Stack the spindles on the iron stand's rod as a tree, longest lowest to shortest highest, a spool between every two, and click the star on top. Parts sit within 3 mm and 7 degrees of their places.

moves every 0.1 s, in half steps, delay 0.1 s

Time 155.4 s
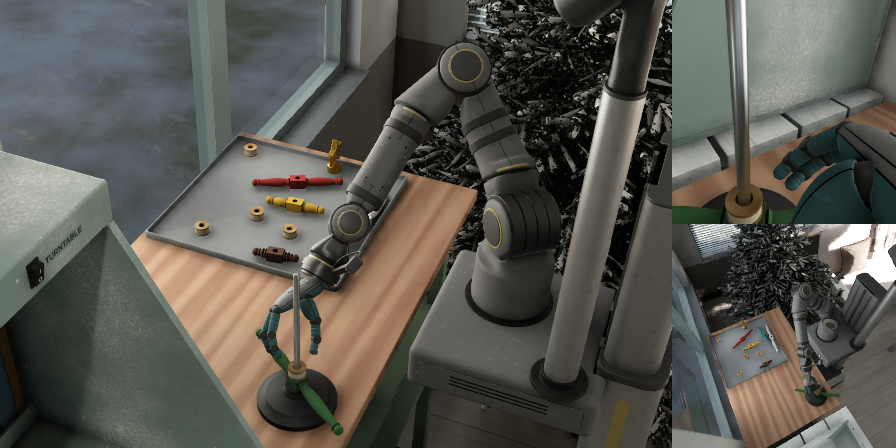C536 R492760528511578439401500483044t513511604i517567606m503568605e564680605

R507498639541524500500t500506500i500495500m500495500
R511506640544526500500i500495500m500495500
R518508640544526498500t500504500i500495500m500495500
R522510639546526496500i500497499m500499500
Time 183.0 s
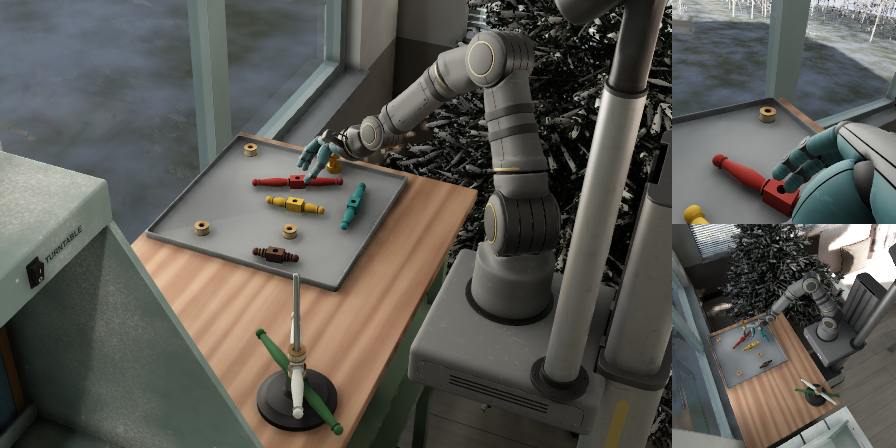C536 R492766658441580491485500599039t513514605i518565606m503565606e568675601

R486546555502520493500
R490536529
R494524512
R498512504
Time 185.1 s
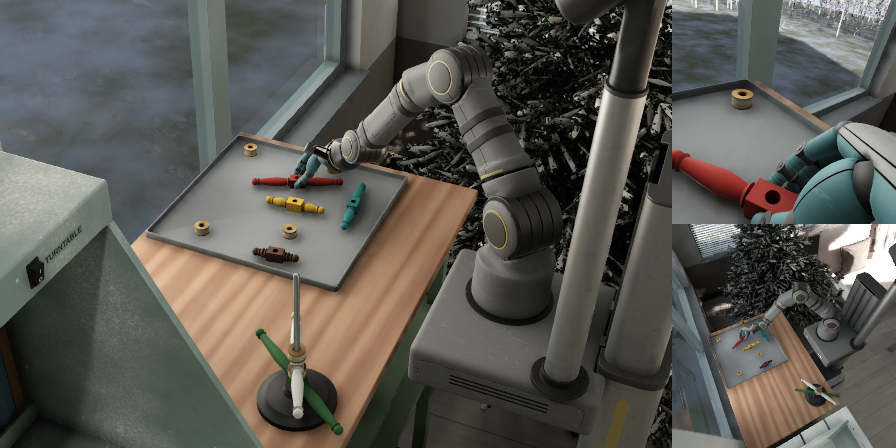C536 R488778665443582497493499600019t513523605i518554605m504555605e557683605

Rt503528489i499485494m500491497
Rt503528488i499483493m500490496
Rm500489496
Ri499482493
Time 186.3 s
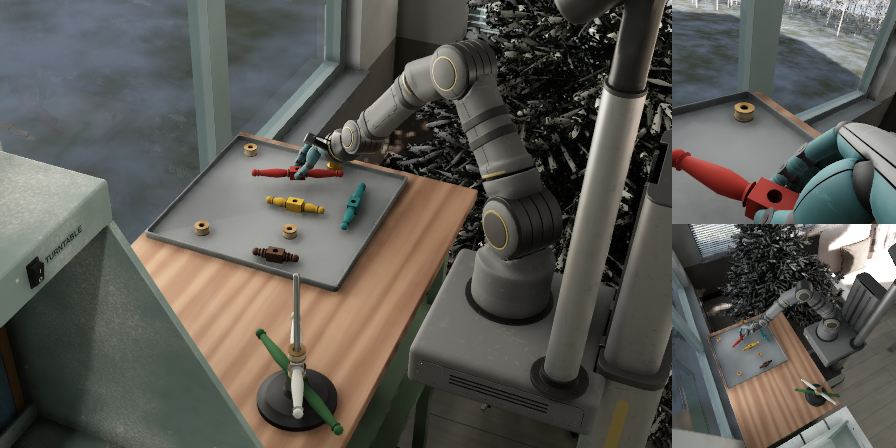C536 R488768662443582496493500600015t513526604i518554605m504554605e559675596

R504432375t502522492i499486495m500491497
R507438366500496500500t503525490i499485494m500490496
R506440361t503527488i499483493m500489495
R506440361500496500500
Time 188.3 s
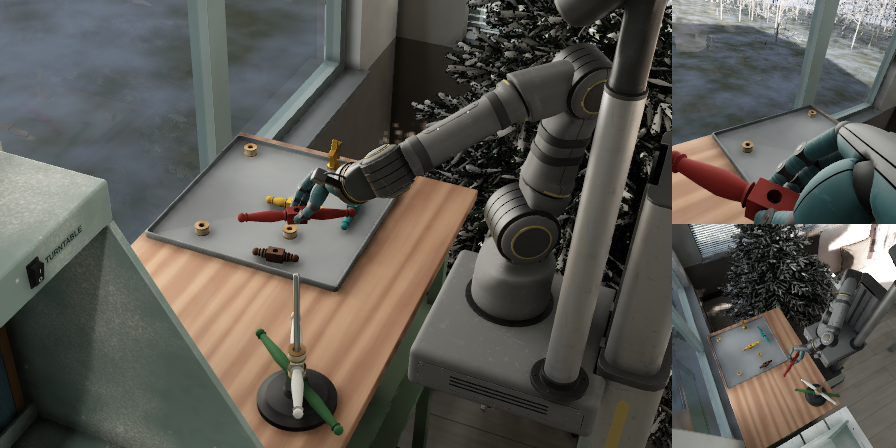C536 R492721557442581494486498599015t512526604i518553605m503554605e594661561

R508442360500496500500
R506446361500496500500
R507460366500496500500
R506476374500496500500
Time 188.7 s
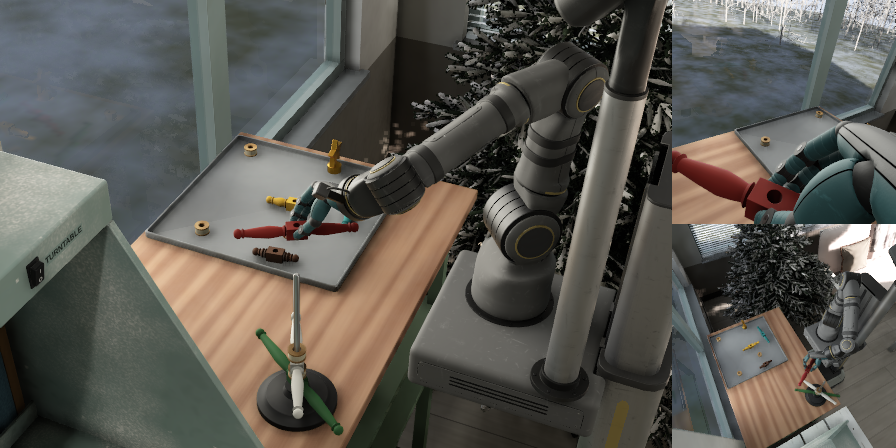C536 R493713535442581493484497599015t512526604i518553605m503554605e586660559

R505494395
R504506422
R501508453t503520493i499487496m500492497
Rt503519494i499488496
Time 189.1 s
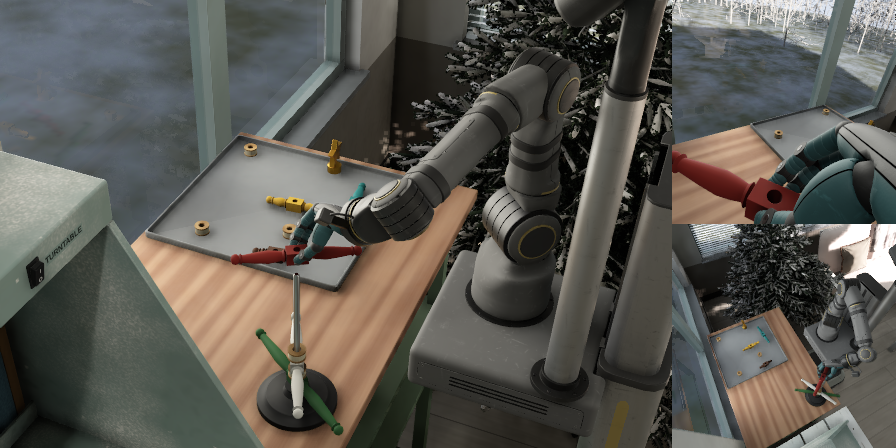C536 R494712519443582493483497598015t512526604i518553605m503554605e577661555

R499502493
hold
hold
hold
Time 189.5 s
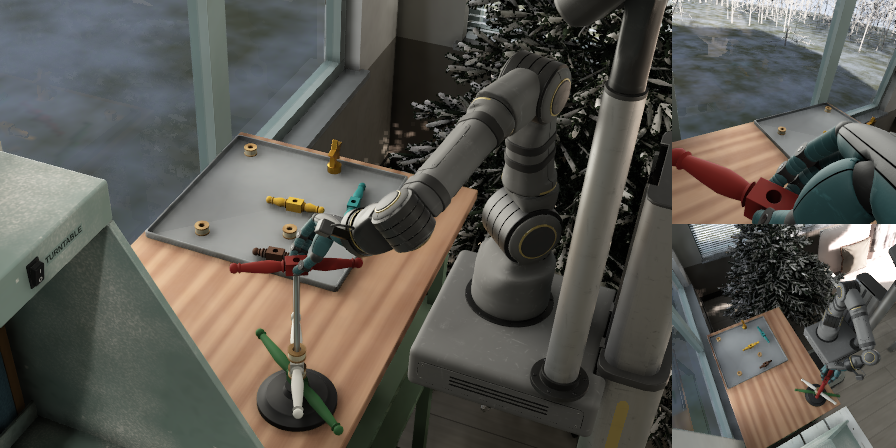C536 R494712516442581492483497598015t513525605i517554605m503553605e576661555

hold
hold
R498498507t501519493m501493497
hold
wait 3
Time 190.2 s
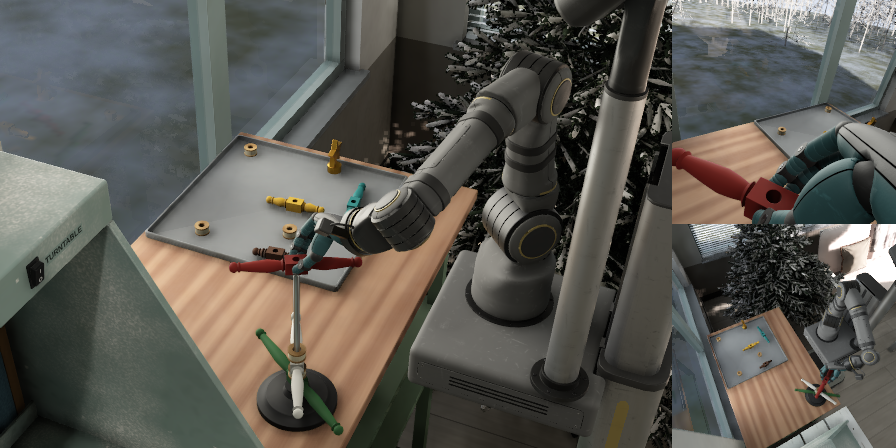C536 R494712517442581492483497598015t513525605i517554605m504553605e576661555

R500508503502500499500
R500516503503500497500
R501526502
R500536503
R500558503t500519493
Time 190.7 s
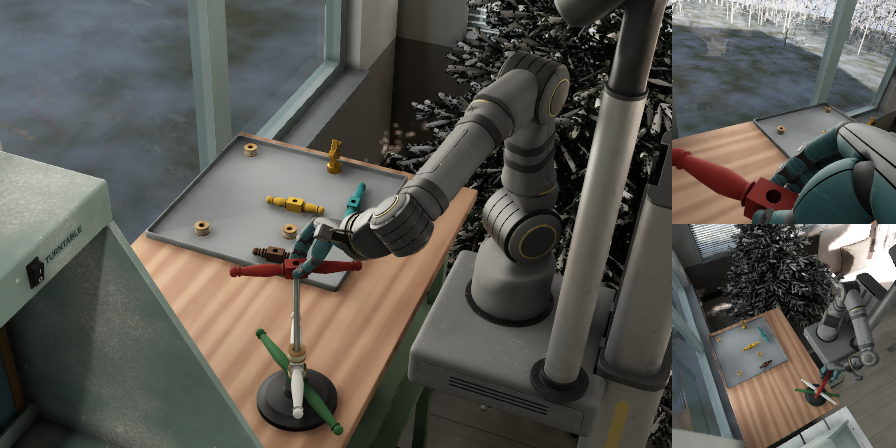C536 R494715517443582494483496598015t513525605i517554605m504553605e575661554

R500584503
R500612503
R500630503
R500636503
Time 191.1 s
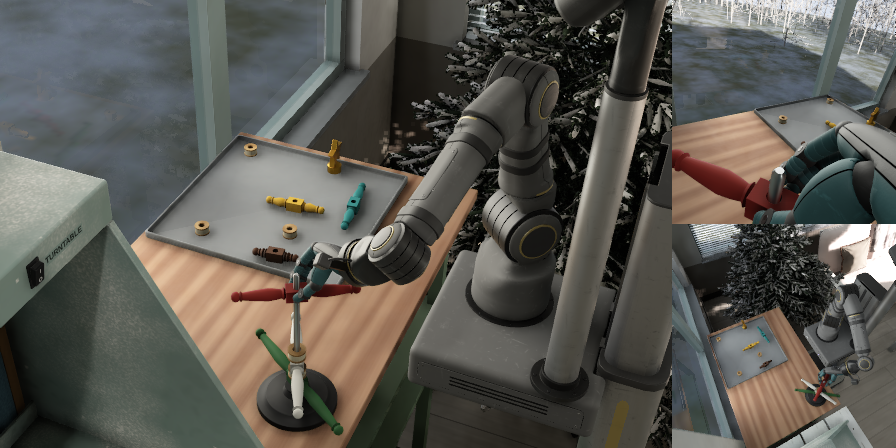C536 R494730517443582494483496598015t513525604i517553605m504553605e569662552

R503630503t501522491i500486494m500492496
R503608503t501525490i500484494m500491496
R503580503t501520493i500488496m500493497
R500548503t501507498i500496499m500497499
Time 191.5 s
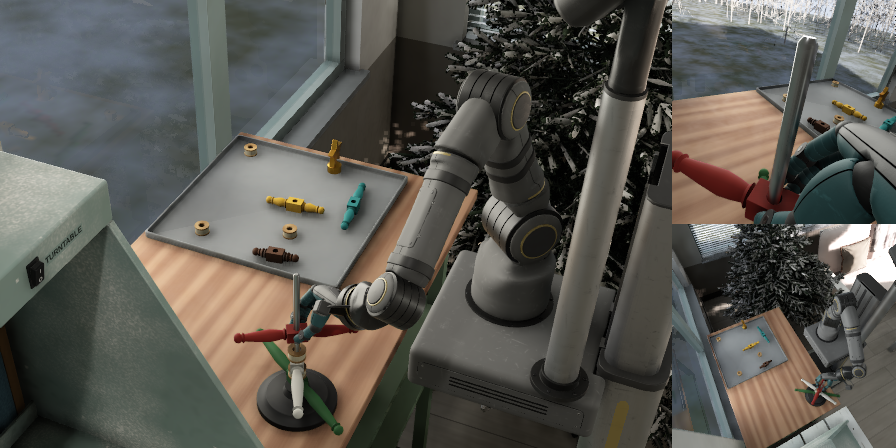C536 R494749517443582494483496598015t512525604i517553605m503553605e560665548

R500524503t501500500i500501500m500501500
Rt500499500i500502500m500501500
Rt500498500i500502500m500502500
Rt500498500i500502500m500503500
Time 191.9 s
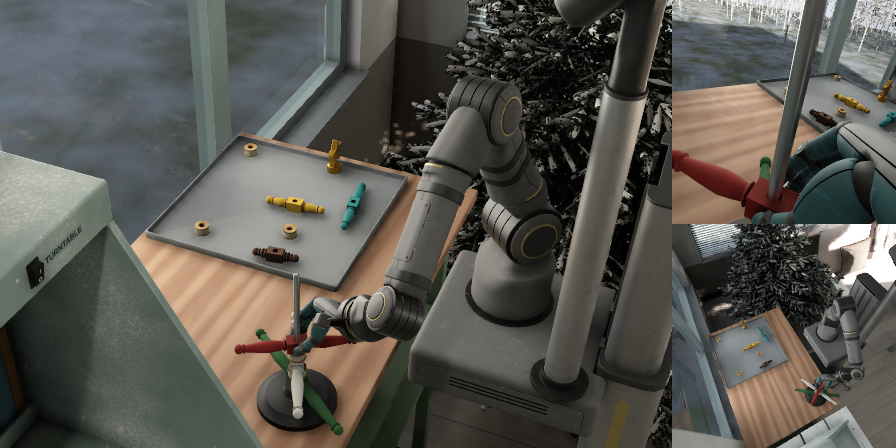C536 R494752517443582494483496598020t513523605i517556605m503555605e558666547

Rt500497500i499503500
Ri500501500
hold
Ri501500500
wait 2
R514484504t500495500i500506500m500506500
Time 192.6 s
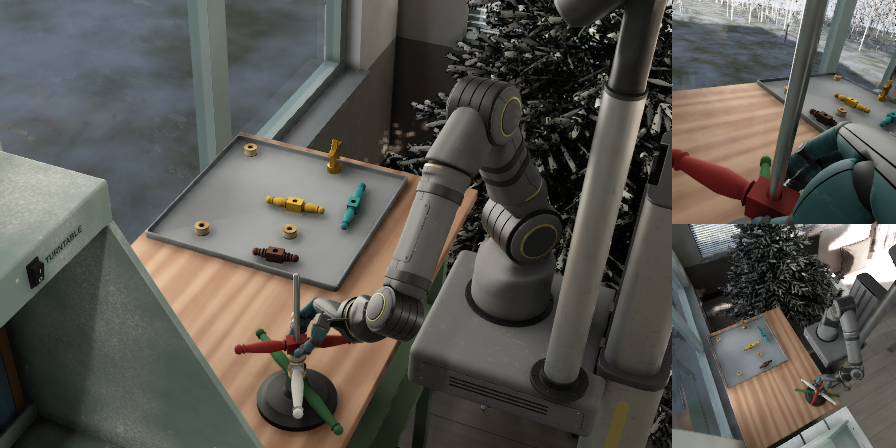C536 R494752517443582494483496598025t513520605i518558605m503558605e558666547

R529468513t500494500
R542452536500502500500i500505500m500505500
R544446564500504497500
R528458598500506497500
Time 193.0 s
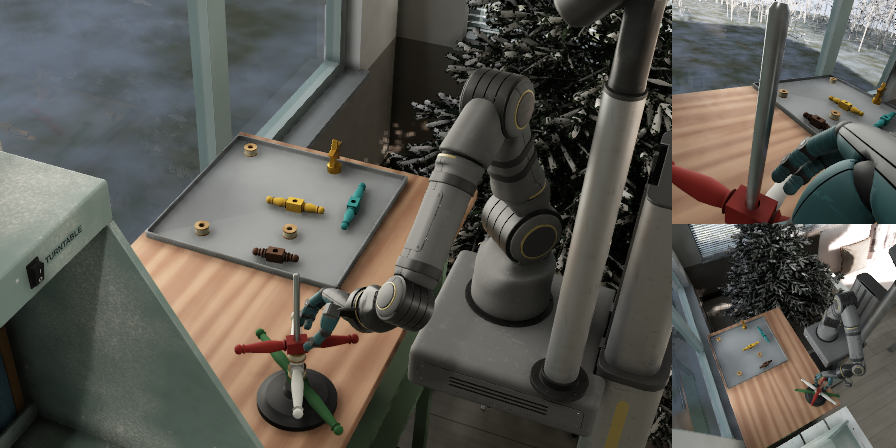C536 R499746521443582494483496598036t512515605i518563605m503564605e567663551

R508474625499510496500t500498500i500502500m500502500
R492492640499512496500t500496500i500504500m500504500
R486502648499512496500
R483510650499512496500
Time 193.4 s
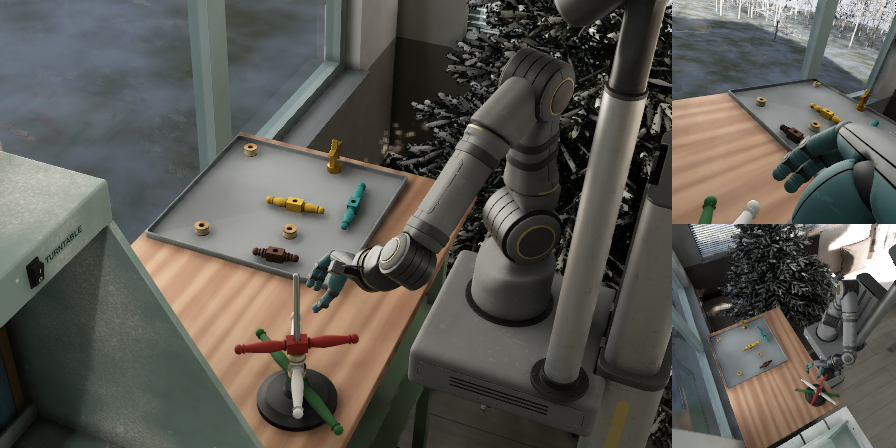C536 R500743540445583496488497599042t512512605i518567605m503567605e580660557

R483514650499512496500
R484520649499512496500
R483526648499512496500
R485532646499512498500
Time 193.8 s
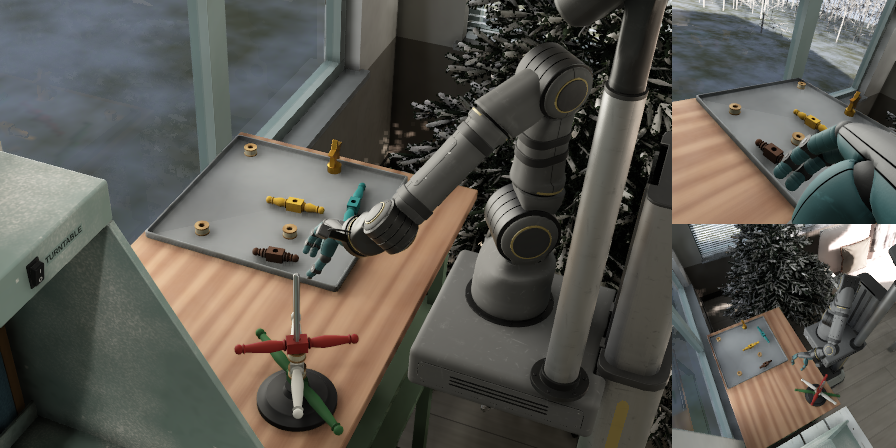C536 R497746563447585499494498600044t512511605i518567605m503568605e584660559

R485538646499512498500
R483542645499510498500
R483546645499510496500
R484550642499510496500
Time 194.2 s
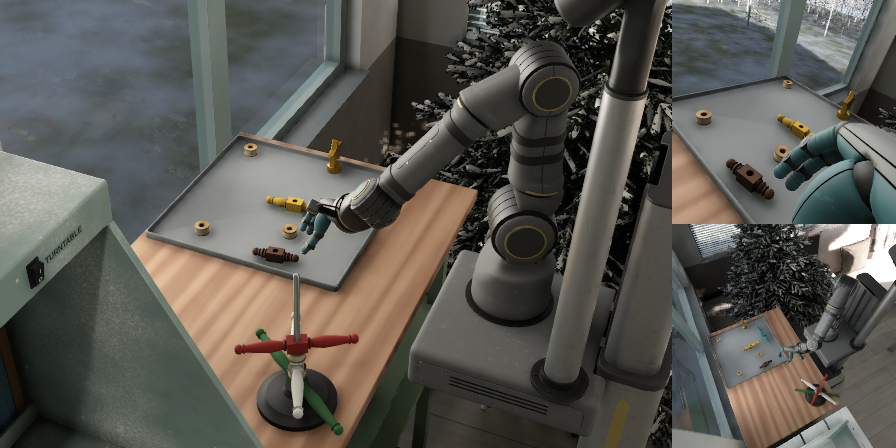C536 R494752586448585501500499600044t512511605i518567605m503568605e578660561

R484552642499512496500
R482554640497512497500
R483556638499512498500
R480562624499508498500
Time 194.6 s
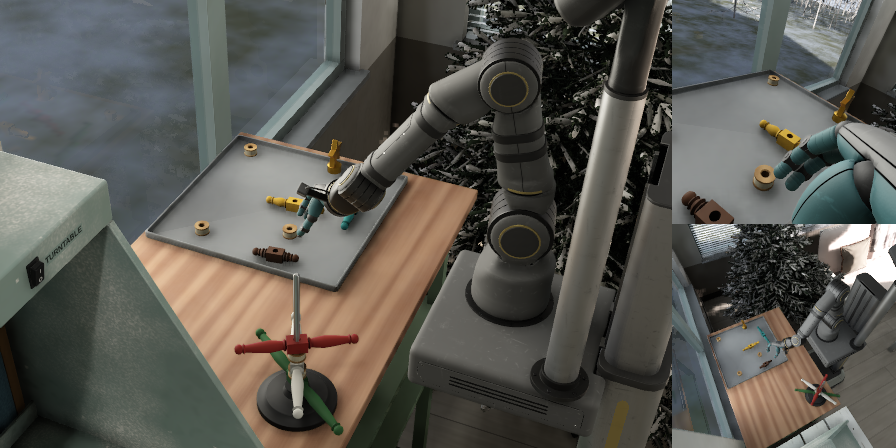C536 R492760607450587503506500600044t512511605i518567605m503568605e566662566

R479566607500508497500
R477564580
R479554553
R484536531
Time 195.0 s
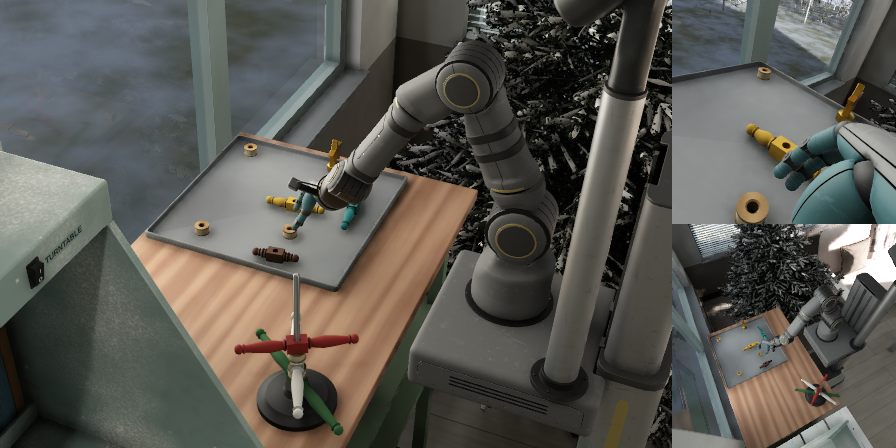C536 R489770621451587504509500600044t512511605i518567605m503568605e553668572

hold
hold
hold
hold
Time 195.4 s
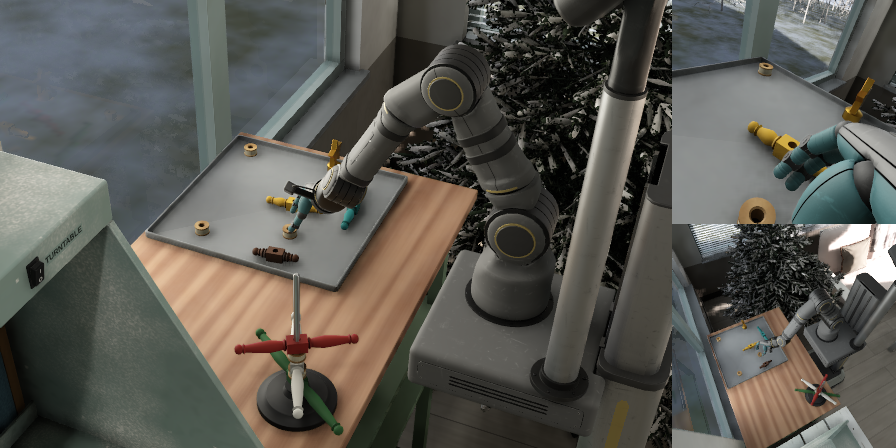C536 R488772623451587505509500600044t512511605i518567605m503568605e551669574

R500500500
hold
R497508500
R493520501
R490532503t500502500
R490536503t501510499i500495500m500497500
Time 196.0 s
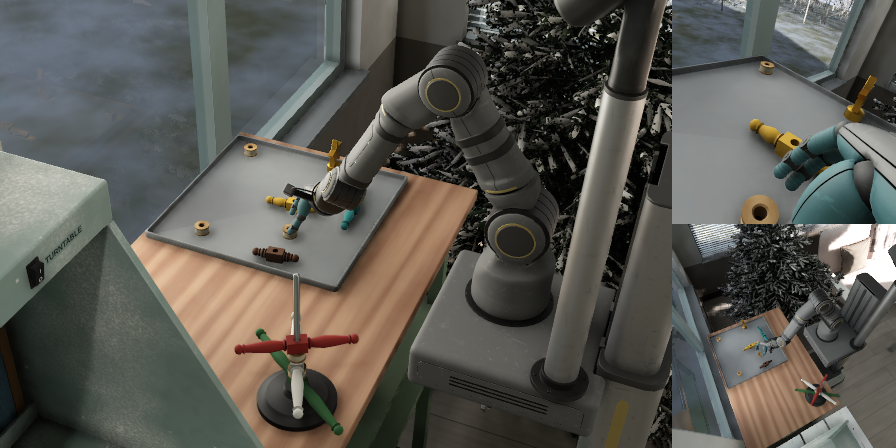C536 R487775623451587505509500600044t512511605i518567605m503568605e549671574

R491532502t500503500i500498500m500498500
Rt500506500i500496500m500497500
Rt500498500i500499500
hold
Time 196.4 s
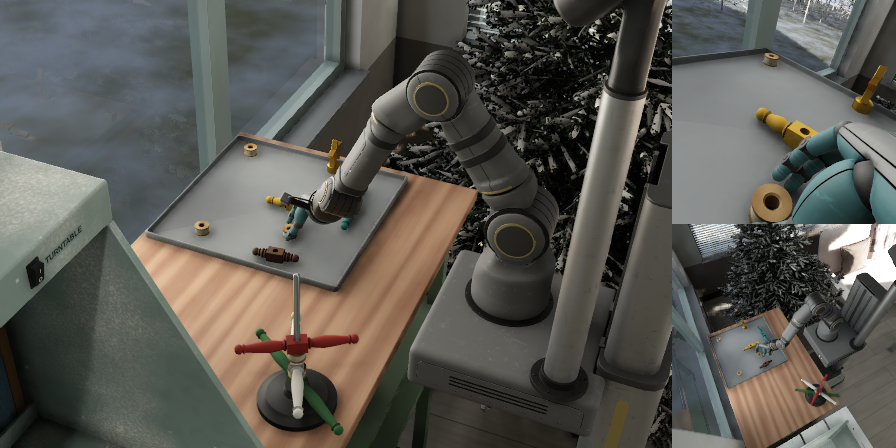C536 R486778623451587505509500600034t513517604i518564605m503565605e546673576

Rt500504500i500495500m500495500
Rt500506500i500490500m500489500
Rt500502500i500497500m500496500
Rt500508499i500495499m500498500
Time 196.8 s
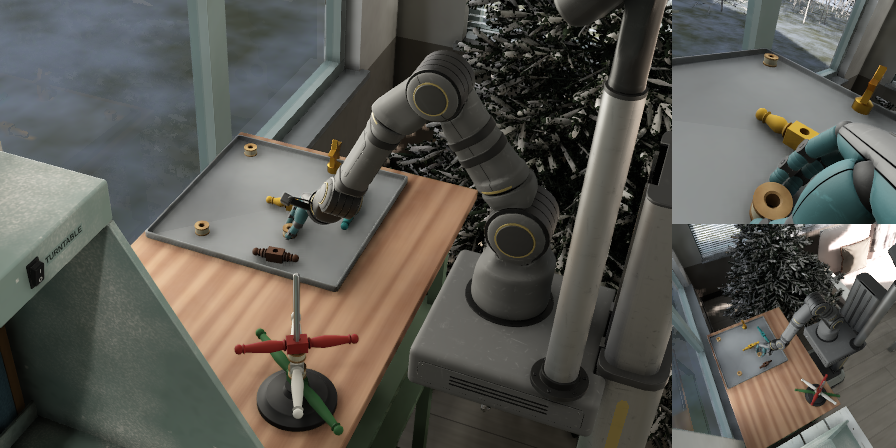C536 R486779623451587505509499600026t513520604i518558605m504559605e546673576

Rt501519495i500490497m500497499
Rt503529489i499482494m500492497
Ri499481494m500490497
Ri499480493m500489497
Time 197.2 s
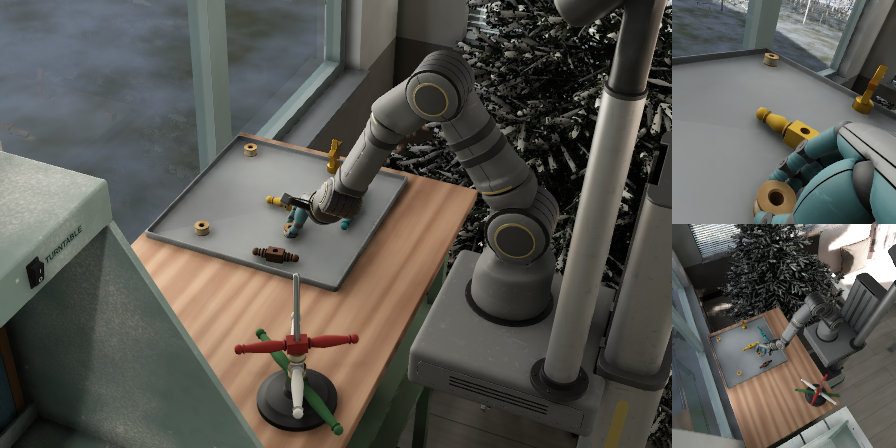C536 R486779623451587505509499600020t512525603i518557605m504559604e546673576

hold
Rm500490497
hold
hold
R500482500
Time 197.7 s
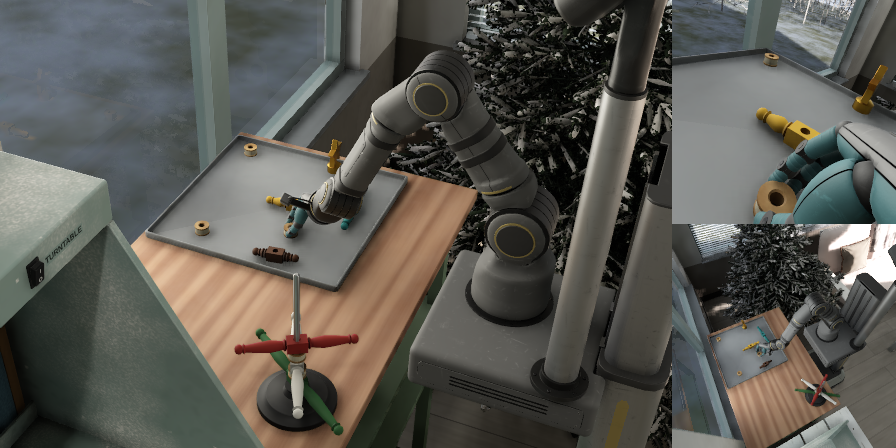C536 R486779623451587505509499600020t512525604i518557605m503558604e546673576

R500458497
R500426484498498501500t503522492i499483494m501492498
R502406465498496501500t502517495i499486496m501494499
R506402434500492500500m500494498
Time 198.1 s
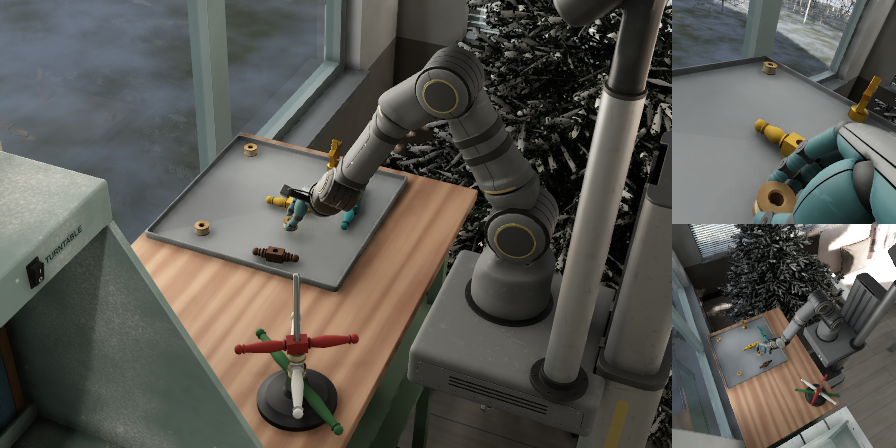C536 R486770621451587504508500600020t513524604i518557605m504558605e552668572

R507408407500488500500
R509418387500486500500t503520493
R510422379499484498500t503523492i499485495m501493498
R510424376500484497500t503525490i499483494
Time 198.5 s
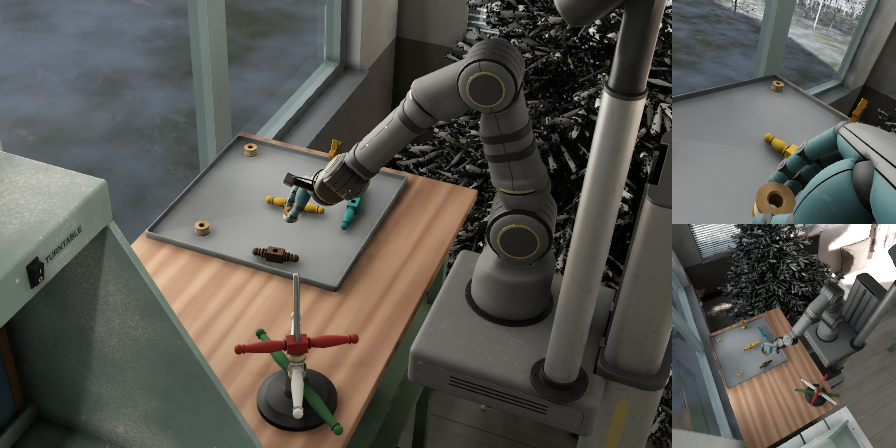C536 R487756606450587501502500600020t513523604i517556605m503557604e566662565

R509424374500484497500t503526489i500482493m501492497
R510426373499484498500i500482493m500492497
R510426373500484500500
R510426373500484500500
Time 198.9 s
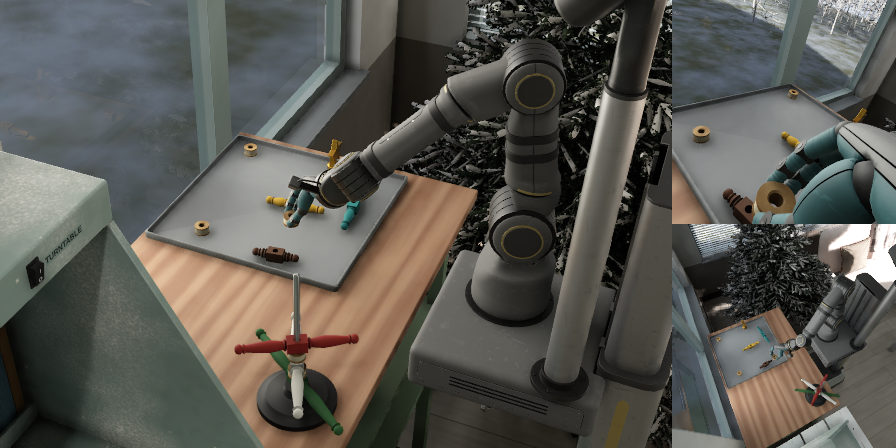C536 R489744586451587498494499600020t513524604i518556605m503557605e580660561

R509426374500484500500
R509424374499484498500
R509424374499484498500
R509424374499484498500
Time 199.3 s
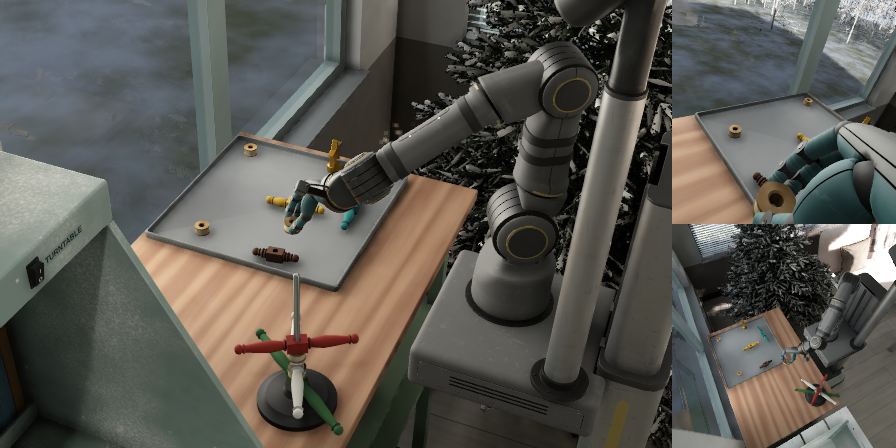C536 R490733566451587494485499599020t513524604i518556605m503557605e588660560

R509424374499484498500
R509424374499484498500
R509424374500484500500
R509424374502484499500t503523491i499484494
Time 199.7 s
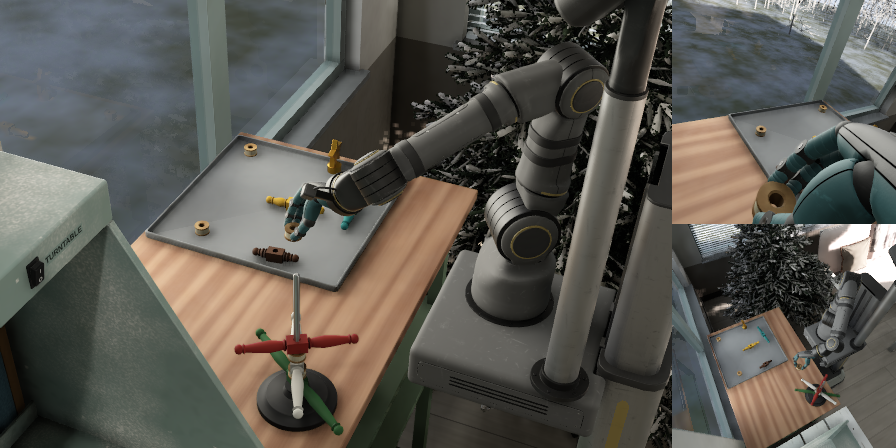C536 R491721546452587490477499597020t513524604i518556605m503557605e590661560

R509428374500484500500t503524491i499483494
R509446374500484500500t503523491i499484494
R510466382499486498500t503524491i499483494
R507488401500490500500t503526490i499482494
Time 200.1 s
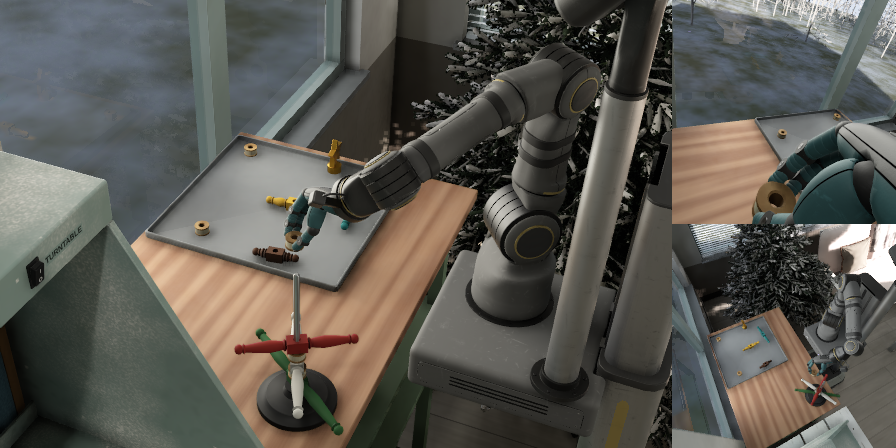C536 R493712527453587486469498595020t513524604i518556605m503557605e585660558

R505502427500492500500t502519494i499486496m500494498
R503506456t502517494i500487496
R501504479m501495498
hold
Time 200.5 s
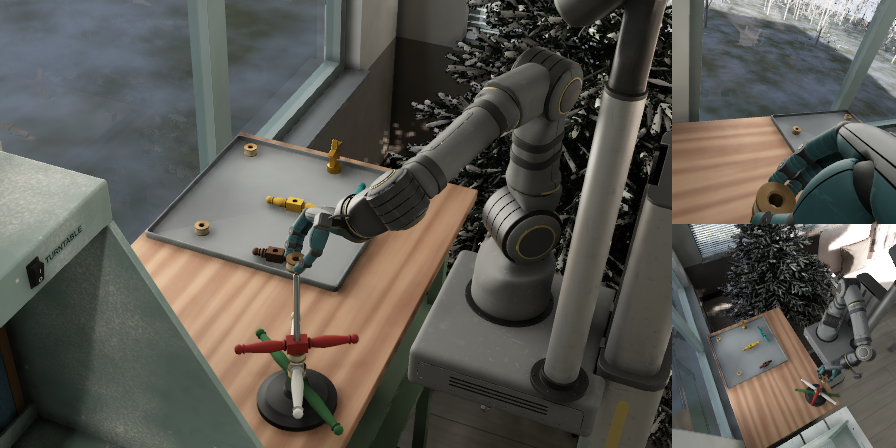C536 R493712517454588485466498594020t513524604i518556605m503557605e580660556

hold
hold
R500508503499500498500
R500516503499500496500
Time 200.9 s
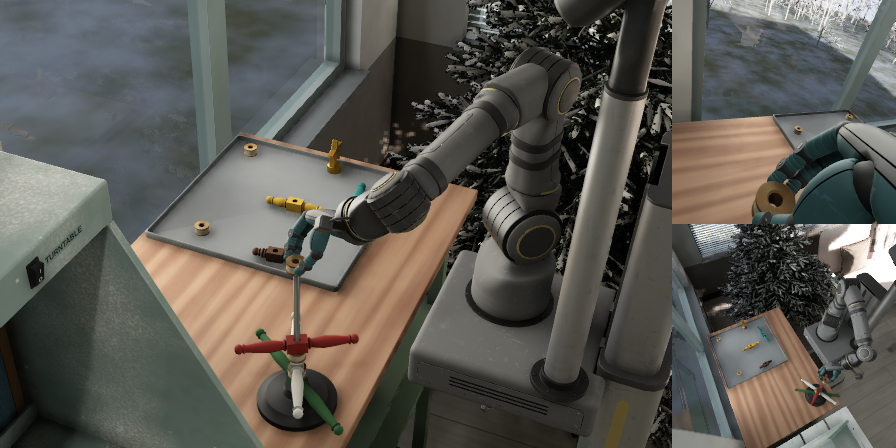C536 R493712517454588485466498594021t513523604i518556605m504557604e580660556

R500522503
R500528503
R500544503
R500564503
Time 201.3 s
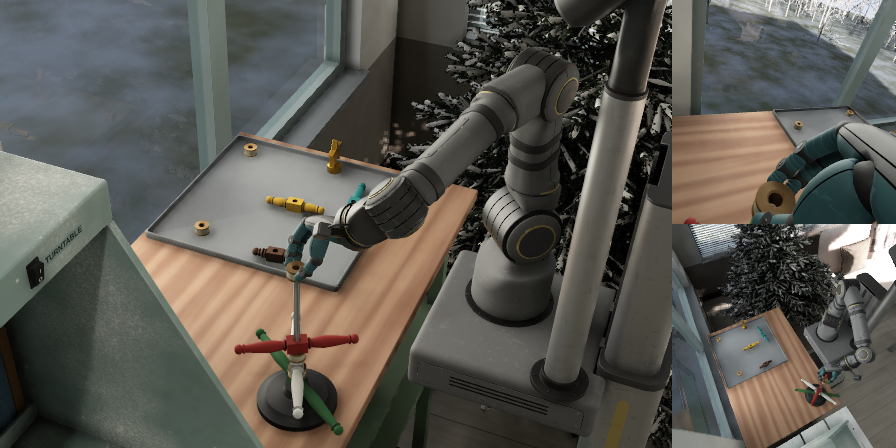C536 R494717517455588485466499594021t513523604i518556605m504557604e578660556

R500592503
R498612501
R501622502
R501618502
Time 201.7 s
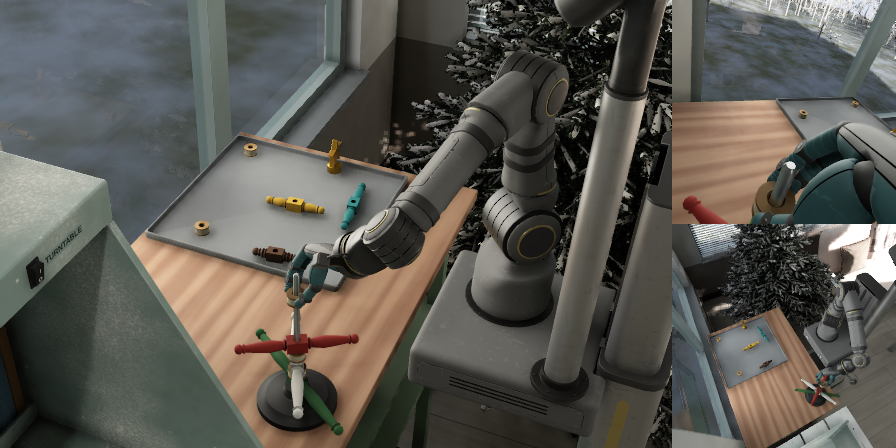C536 R493732517455588485466499594021t513523604i518556605m504557604e573661554

R501596502
R501572502t501514496i499490497m500496499
R500542503t500505499i499497499m500499500
Rt500499500i500501500m500501500
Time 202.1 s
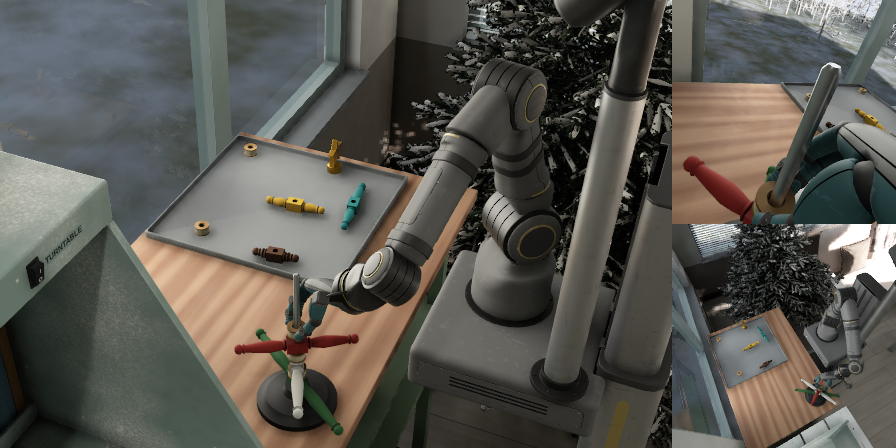C536 R494745516456588485466499594022t513523604i518556605m504558605e566663552

R500508503t500499500i500501500m500501500
Rt500499500i500501500m500502500
Rt500498500i500502500m500503500
Rt500497500i500503500m500503500
hold
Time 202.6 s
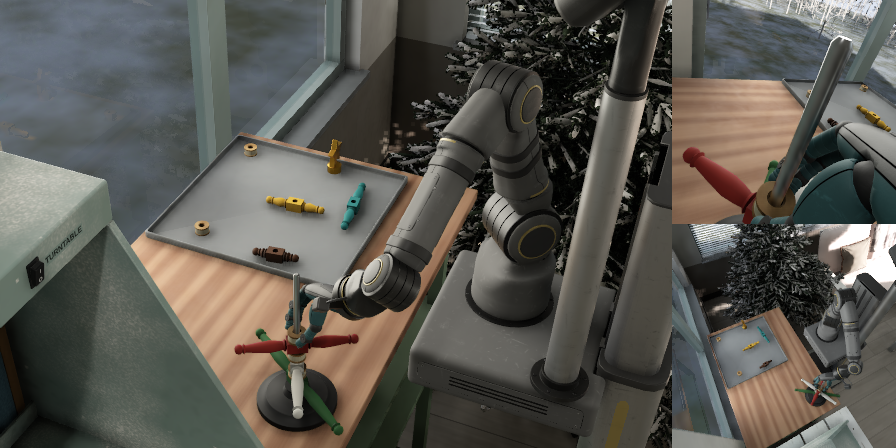C536 R494746516456588485466499594029t513519604i518560605m504561605e566663551

Rt500497500i500502500m499500500
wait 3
R513484507t500494500i499506500m500506500
R528468516500502500500t500493500m500507500
R544456539500510500500
